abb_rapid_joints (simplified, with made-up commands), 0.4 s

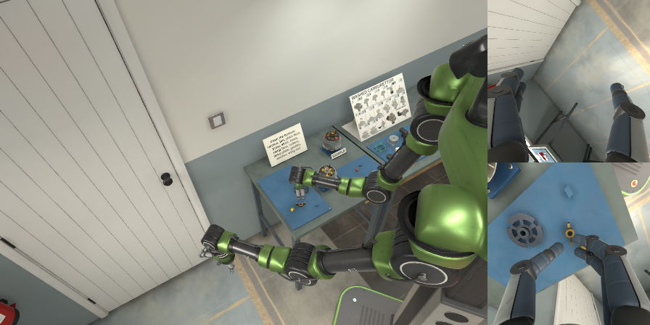R joints 2 9 77 -37 -74 -110, 530 -305 925, -7 0 -100, -39 92 3, 14, tips 0 -16 145, 12 15 147, -12 15 147. L joints 0 37 50 0 -99 0, 727 221 1018, 48 0 -88, -88 0 -48, 126, tips 0 75 145, 12 -74 147, -12 -74 147. Torso joints 833. Base. Camera 211 614 2184, 40 -58 -71, -89 -43 -15
T_ROB_R: MoveAbsJ [2.4,9.3,77.0,-37.4,-74.4,-110.1], v10, fine, tool0;
T_ROB_R: g_MoveTo 14.3;
T_ROB_R: Set_thumb [0.0,-16.3,145.3];
T_ROB_R: Set_index [11.5,14.9,146.5];
T_ROB_R: Set_middle [-11.5,15.3,146.8];
T_ROB_L: MoveAbsJ [0.0,37.5,50.5,-0.1,-99.2,0.1], v10, fine, tool0;
T_ROB_L: g_MoveTo 126.1;
T_ROB_L: Set_thumb [0.0,75.2,145.4];
T_ROB_L: Set_index [11.5,-74.1,146.5];
T_ROB_L: Set_middle [-11.5,-74.1,146.5];
Set_torso [832.6];
Set_base [0.0,0.0,0.0];

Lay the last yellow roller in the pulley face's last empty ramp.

T_ROB_R: MoveAbsJ [-2.8,9.7,70.4,-36.3,-57.9,-115.3], v200, fine, tool0;
T_ROB_R: g_MoveTo 14.2;
T_ROB_R: Set_thumb [0.0,-16.0,145.4];
T_ROB_R: Set_index [11.5,15.3,146.7];
T_ROB_R: Set_middle [-11.5,15.1,146.8];
